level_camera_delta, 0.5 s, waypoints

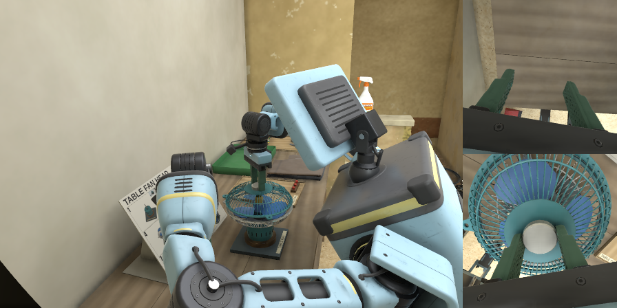R 61 467 1002, 0 100 0, -38 -1 93, 43. L -105 470 658, 1 100 -1, 45 0 89, 66. Base. Camera 692, -2 33 94, 100 6 0

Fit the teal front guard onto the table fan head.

R500506499500500500490 L500500500501500501500 B500500500
